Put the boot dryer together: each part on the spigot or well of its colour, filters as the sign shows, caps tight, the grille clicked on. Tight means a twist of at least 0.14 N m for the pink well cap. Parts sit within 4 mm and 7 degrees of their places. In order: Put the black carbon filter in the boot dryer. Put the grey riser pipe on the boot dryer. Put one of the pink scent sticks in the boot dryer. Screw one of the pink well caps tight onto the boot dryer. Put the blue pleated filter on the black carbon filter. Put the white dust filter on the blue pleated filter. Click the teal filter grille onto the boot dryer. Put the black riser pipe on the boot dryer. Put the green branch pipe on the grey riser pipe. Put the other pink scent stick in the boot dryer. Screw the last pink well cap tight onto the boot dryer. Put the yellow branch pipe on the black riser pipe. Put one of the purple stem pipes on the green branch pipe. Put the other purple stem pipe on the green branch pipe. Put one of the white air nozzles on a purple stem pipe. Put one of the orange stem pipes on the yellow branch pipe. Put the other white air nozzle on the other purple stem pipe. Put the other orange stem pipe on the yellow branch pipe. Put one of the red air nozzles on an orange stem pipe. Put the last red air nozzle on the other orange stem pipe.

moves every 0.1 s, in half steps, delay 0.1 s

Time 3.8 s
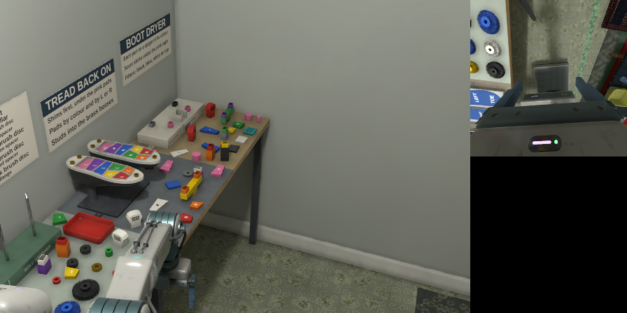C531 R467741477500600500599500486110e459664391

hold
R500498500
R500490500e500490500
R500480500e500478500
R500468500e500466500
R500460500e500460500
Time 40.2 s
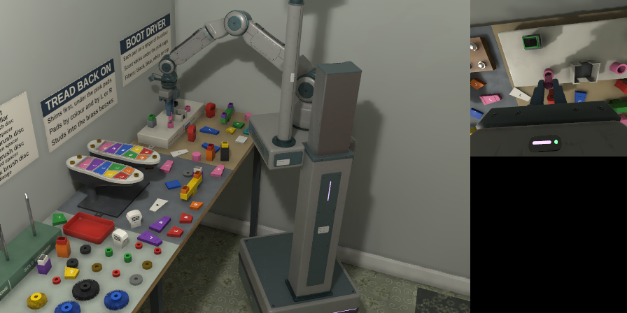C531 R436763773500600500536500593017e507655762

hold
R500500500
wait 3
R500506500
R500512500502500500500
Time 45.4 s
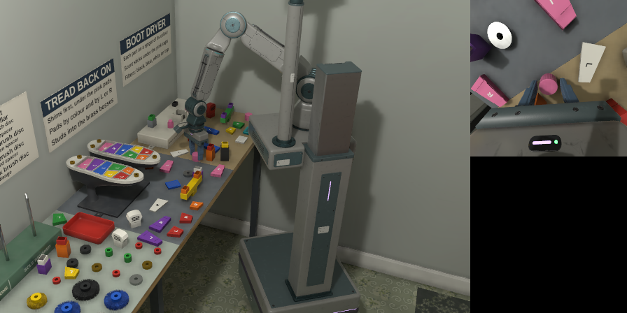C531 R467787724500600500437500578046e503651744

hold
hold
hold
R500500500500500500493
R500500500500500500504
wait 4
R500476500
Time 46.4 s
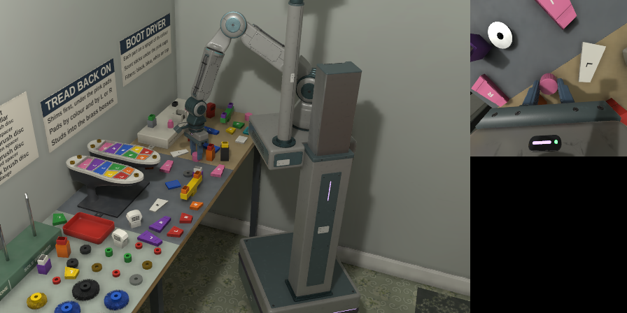C531 R467787724500600500437500578035e503651744

R500450502500496500500
R503422506500476500500
R506408509500456500500
R507402519500442500500
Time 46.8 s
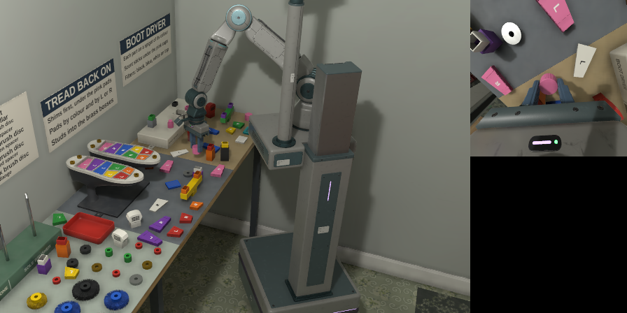C531 R467776725500600500429500570035e508645746

R511406531500436500500
R513414542500434500500
R511424551500434500500
R508436558500434500500
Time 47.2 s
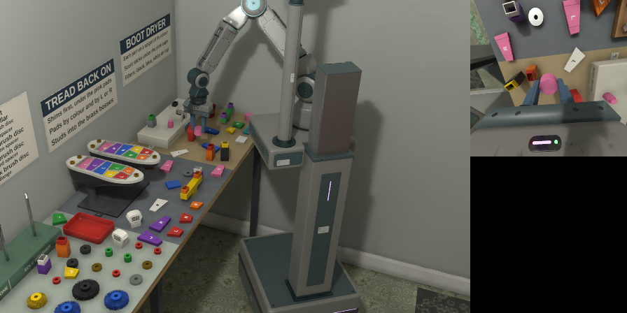C531 R470757732500600500406500533035e521635757

R505444564500434500500
R500454571500434500500
R492460574500434500500
R482470574500434500500
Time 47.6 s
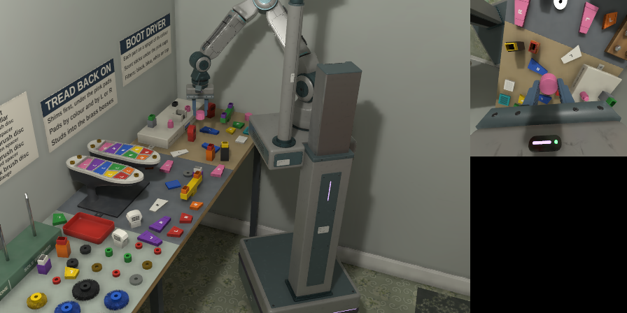C531 R470747745500600500401500487035e533632767

R472476574500434500500
R462484572500434502500
R453490567500434502500
R443498560500434502500
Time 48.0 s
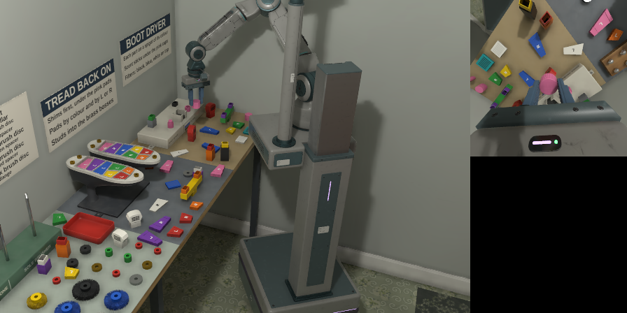C531 R464742760500600500417500444035e537638778

R434504552500434500500
R424512543502434500500
R419522534502434502500e447578521
R419536524500434502500
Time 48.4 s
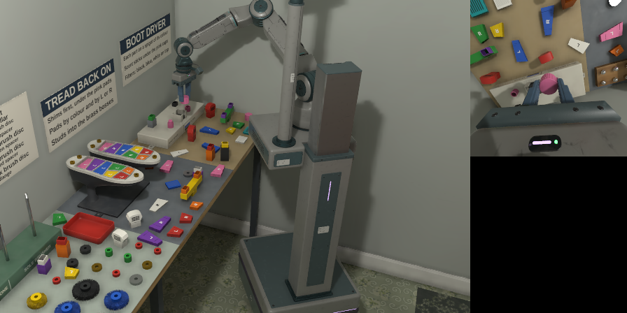C531 R450743770501600500451500413035e531650786

R423550515500436502500
R442560506500444502500
R464564500500456502500
R486554500500474502500
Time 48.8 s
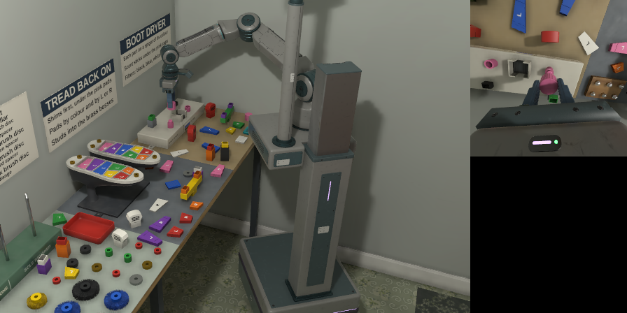C531 R436754773501600500491500400035e520666787

R496542501
R500528498
R500518498
R500510500
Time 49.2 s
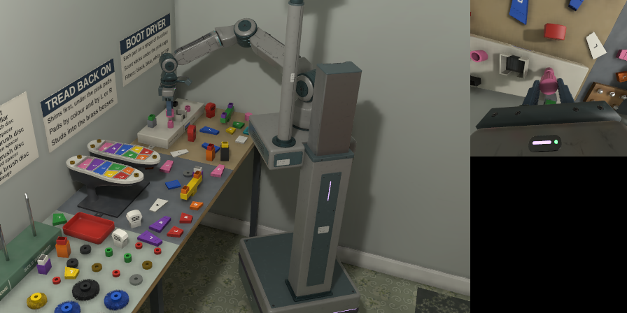C531 R435762773500600500498500400035e517672787

R502506500
hold
hold
hold
R502510500
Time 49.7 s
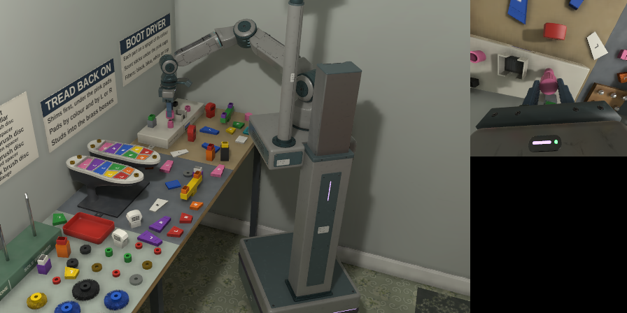C531 R435763773500600500498500400035e516673787

R504520497502500502500
R504522497
R502514500
R500514500
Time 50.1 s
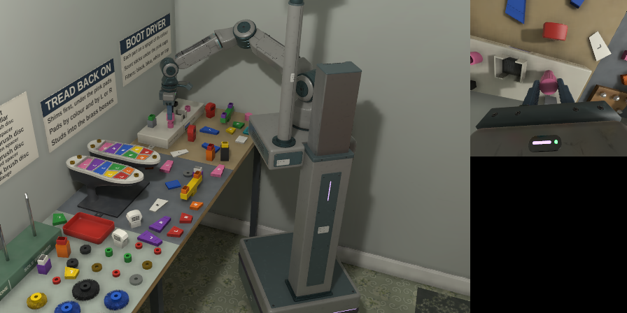C531 R436766772499600501498501400035e516674787

R500518500
R500520500
R500520500
R500518500
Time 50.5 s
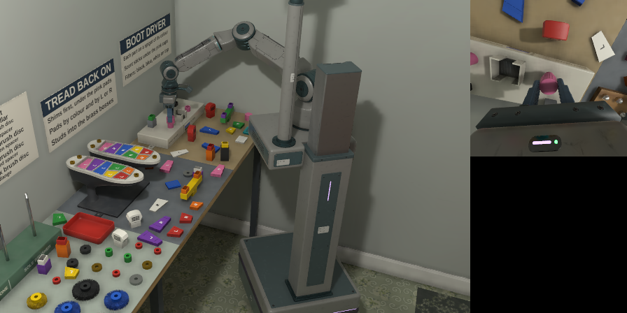C531 R436770772499600501498501400035e515676787

R500516500
hold
hold
R502512500500544498500e498504498
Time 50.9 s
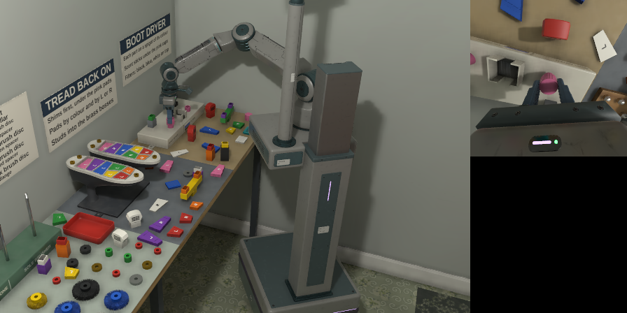C531 R436771772499600501498501400035e515677787

R502512500498588498500
R502512500498610500500
R502512500498612500500
R502512500498614500500
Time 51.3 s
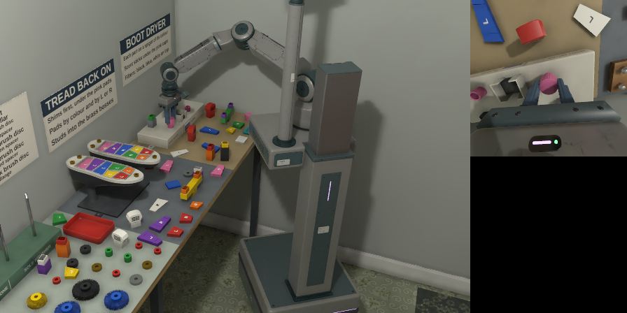C531 R436771772499600501445500417035e514675786

R502512500498614500500
R502512500498612500500e491486483
R502510500498612500500e491488485
R504510499498614500500
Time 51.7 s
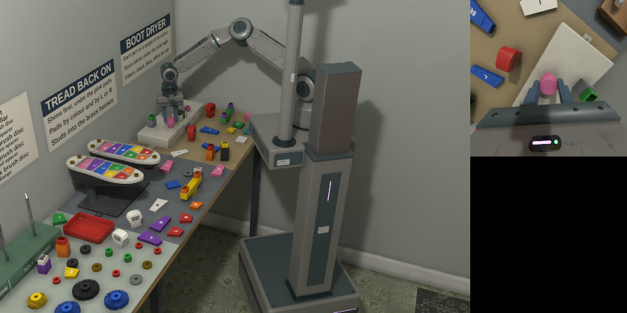C531 R436771772499600502402499480035e512670781

R504510499498614500500
R504510499498614500500
R504510499498614500500
R504510499498614500500
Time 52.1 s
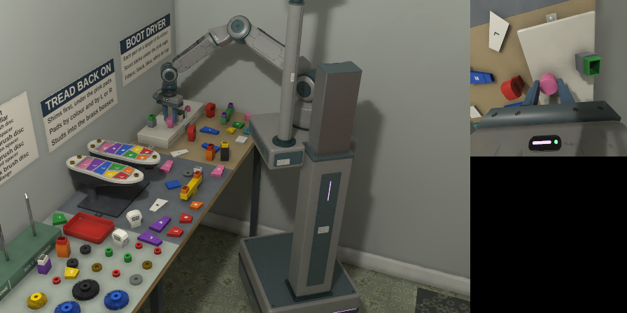C531 R435771772499600501417499556035e510666777

R504510499498614500500
R504510499498614500500
R504510499498612498500
R504510499498612498500e487494474
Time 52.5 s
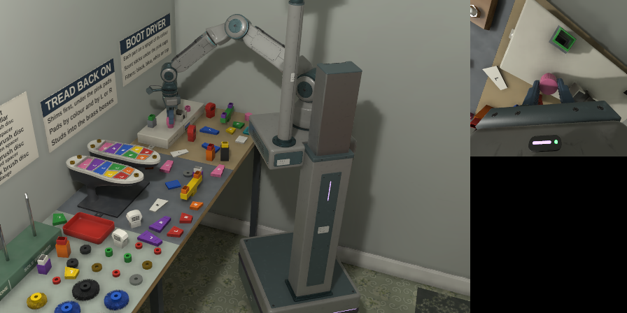C531 R435771772499600501481498598035e508662771

R504510497498614498500e490494475
R504510497498614500500
R504510497498614500500
R504510497498614500500
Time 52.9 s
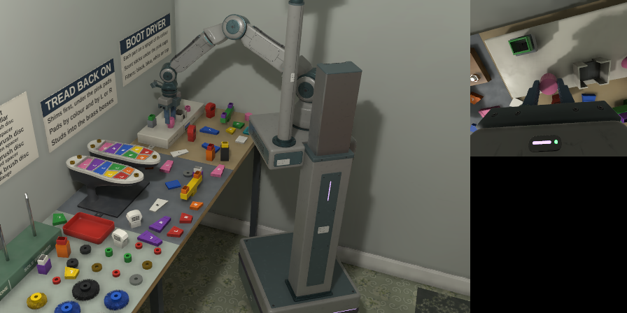C531 R435771773499600502556499583035e506660765

R504510497496614501500
R504510497496612501500
R504510497498612500500
R504510497498614500500
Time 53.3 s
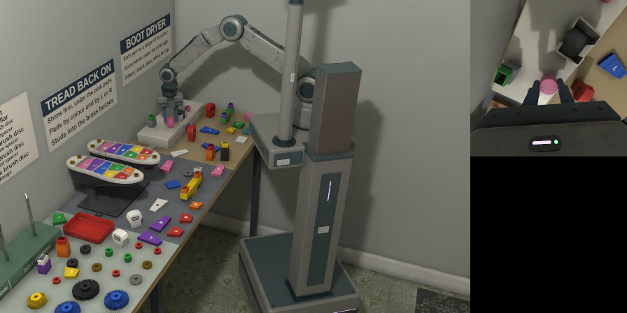C531 R435771773499600501598500520035e503658758

R504510497498614500500
R504510497498614500500
R504510497498614500500
R504510497498614500500
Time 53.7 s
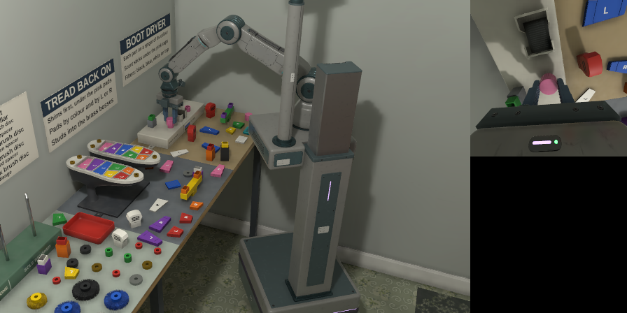C531 R435771773500600501583501444035e500657750

R504510497498612500500
R504510497498612500500e489506469
R504510497500614500500e489508469
R504510497498614500500e486512464
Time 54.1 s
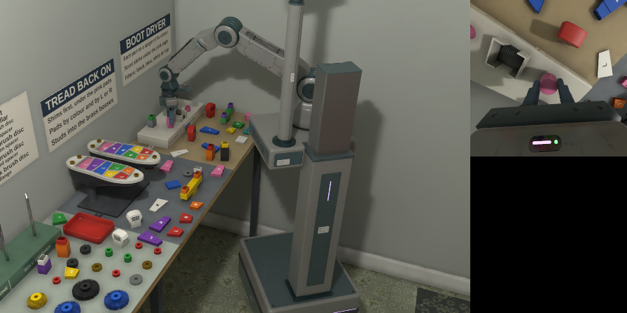C531 R435771773499600501519501402035e498658743

R504510497498606498500e481520446
R504510497500570498500e484518456
R504510497500530498500e490512479
Re497506496
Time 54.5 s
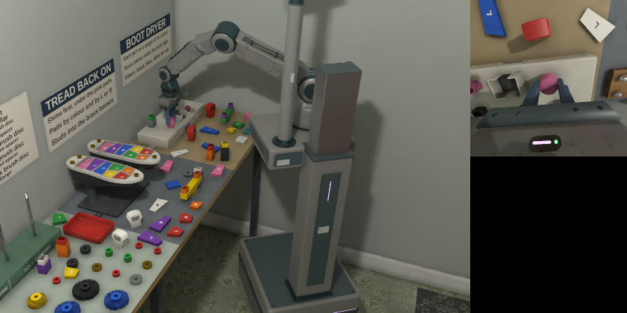C531 R435771773499600501461501408035e496660734

hold
R504510497498500498512
hold
R500504500500500500500
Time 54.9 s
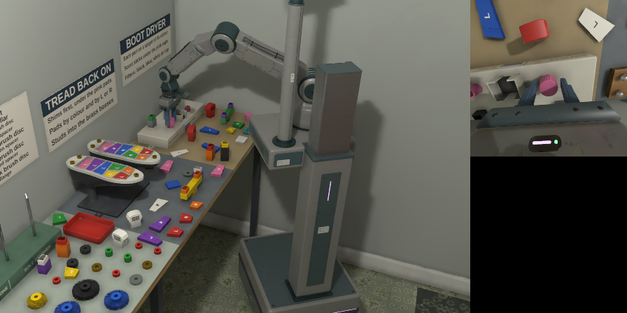C531 R436773772500600500460500408047e495660734

hold
R500498500500494500500
R500500502500456500500e499500496
R502500500500416500500
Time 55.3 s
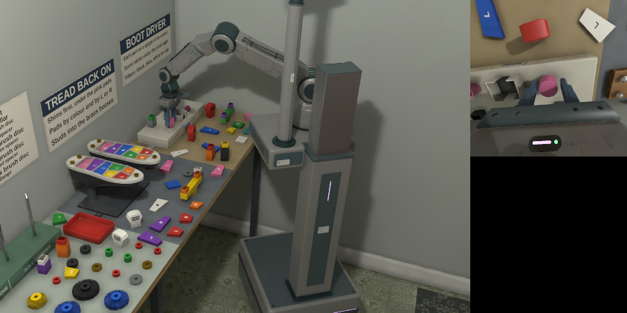C531 R436773772500600501464500407047e495661734

R502498498500392500500
R500498502500388500500
R500500502500388500500
R500500500500388500500
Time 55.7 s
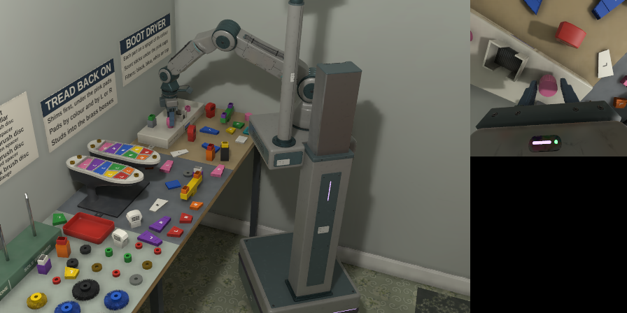C531 R436773772500600501536501407047e496659738

R500498500500386500500
R500498500500386500500
R500500500500388500500
R500500500500388500500
